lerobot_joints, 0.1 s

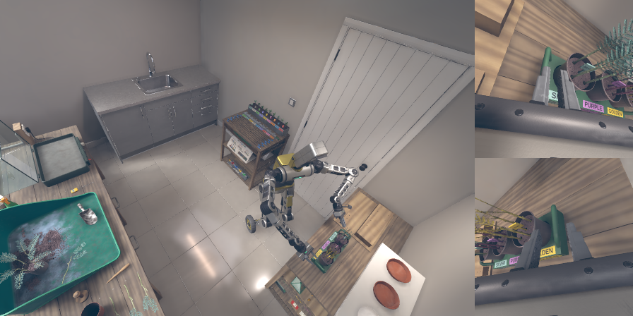R joints 102 33 -132 79 13 5 -53, 642 -116 73, 61 58 -53, 36 -81 -47, 38. L joints 90 67 -113 127 14 -63 -60, 500 271 75, 84 8 -54, 32 -88 36, 13. Torso joints 386. Base. Camera 805 -892 1475, -62 30 -73, 33 94 11
{"right_j1.pos": 102.1, "right_j2.pos": 33.0, "right_j3.pos": -132.0, "right_j4.pos": 79.3, "right_j5.pos": 12.7, "right_j6.pos": 5.5, "right_j7.pos": -53.2, "right_grip.pos": 35, "left_j1.pos": 90.0, "left_j2.pos": 66.7, "left_j3.pos": -112.7, "left_j4.pos": 127.3, "left_j5.pos": 14.0, "left_j6.pos": -62.6, "left_j7.pos": -59.9, "left_grip.pos": 12, "t1.pos": 385.9, "forward.pos": 0.0, "left.pos": 0.0, "turn_left.pos": 0.0}

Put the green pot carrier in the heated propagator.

{"right_j1.pos": 102.0, "right_j2.pos": 30.3, "right_j3.pos": -133.6, "right_j4.pos": 77.1, "right_j5.pos": 14.5, "right_j6.pos": 5.9, "right_j7.pos": -50.6, "right_grip.pos": 35, "left_j1.pos": 88.7, "left_j2.pos": 71.9, "left_j3.pos": -112.2, "left_j4.pos": 125.5, "left_j5.pos": 14.7, "left_j6.pos": -51.7, "left_j7.pos": -58.3, "left_grip.pos": 12, "t1.pos": 385.9, "forward.pos": 0.0, "left.pos": 0.0, "turn_left.pos": 0.0}
